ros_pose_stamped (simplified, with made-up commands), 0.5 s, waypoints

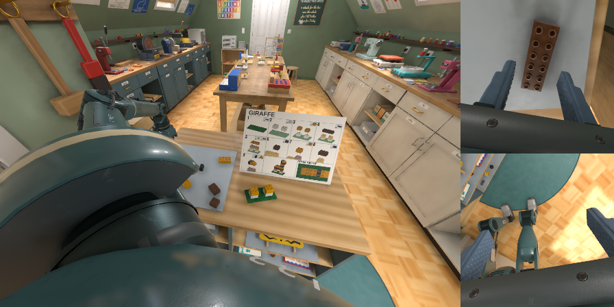R 379 -263 316, 0 0 -100, 0 -100 0, 110. L 239 753 67, 1 0 -100, -37 93 -1, 50. Base. Head 50 41. Camera 83 65 574, 48 58 -66, 77 -64 0
right_pose: {position: {x: 0.3792, y: -0.2633, z: 0.3158}, orientation: {x: -1.000, y: 0.000, z: 0.000, w: 0.000}}
right_gripper: {position: 0.1100}
left_pose: {position: {x: 0.2394, y: 0.7526, z: 0.0672}, orientation: {x: -0.188, y: 0.982, z: -0.002, w: 0.003}}
left_gripper: {position: 0.0503}
base: {forward: 0.0000, left: 0.0000, turn_left: 0.000}
head: {pan: 0.881, tilt: 0.720}

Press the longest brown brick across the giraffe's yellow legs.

left_pose: {position: {x: 0.2379, y: 0.7525, z: 0.0494}, orientation: {x: -0.188, y: 0.982, z: -0.002, w: 0.003}}
base: {forward: 0.0001, left: 0.0000, turn_left: 0.000}
head: {pan: 0.878, tilt: 0.721}
